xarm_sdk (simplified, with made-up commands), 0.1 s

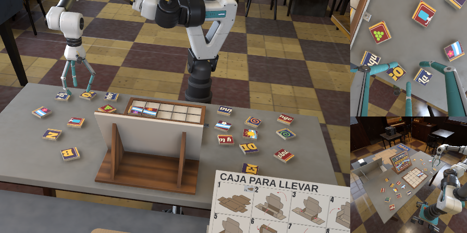R 184 -621 59, 0 0 -100, -37 -93 0, 72, tips 0 -43 199, 37 21 200, -36 21 200. Base. Camera 1759 -685 936, -80 26 -54, 27 96 6
arm.set_servo_cartesian([184.4, -621.1, 59.0, -179.9, 0.0, -22.0])
arm.set_gripper_position(348)
arm.move_thumb(0.0, -42.5, 199.3)
arm.move_index(36.6, 21.3, 199.8)
arm.move_middle(-36.3, 20.9, 200.0)
base.move(0.0, 0.0, 0.0)

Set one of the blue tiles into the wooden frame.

arm.set_servo_cartesian([153.3, -673.6, 42.9, -180.3, -0.1, -21.9])
arm.set_gripper_position(346)
arm.move_thumb(0.0, -42.7, 199.3)
arm.move_index(36.5, 21.3, 199.8)
arm.move_middle(-36.2, 21.0, 200.0)
base.move(0.0, 0.1, 0.0)
